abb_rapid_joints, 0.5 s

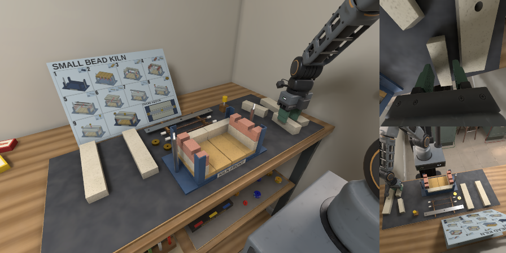R joints 38 29 112 0 39 -25, 394 -260 55, 0 0 -100, -23 -97 0, 42. Torso joints 518. Base. Camera 109 361 410, 70 -43 -57, -53 -85 -1
MoveAbsJ [37.9,28.5,112.0,0.1,39.4,-24.6], vmax, fine, tool0;
g_MoveTo 41.9;
Set_torso [518.5];
Set_base [0.0,0.0,0.0];

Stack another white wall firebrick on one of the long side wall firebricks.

MoveAbsJ [37.9,29.7,112.0,0.1,38.2,-24.6], vmax, fine, tool0;
g_MoveTo 14.9;
